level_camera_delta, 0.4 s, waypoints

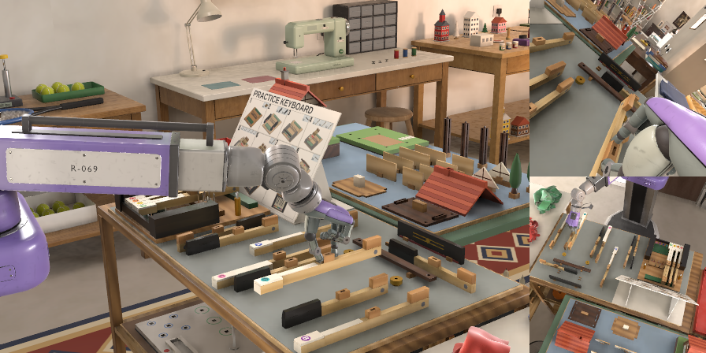R 103 604 1335, 0 100 -1, 85 0 53, 5, tips 15 27 122, 16 63 122, 7 32 72, -8 28 66, -17 31 57. Base. Camera 714, -1 31 95, 100 4 0

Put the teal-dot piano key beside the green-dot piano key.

R500498501500500500495t501512497i501490498m500500499r500500498l500500500 B500500500
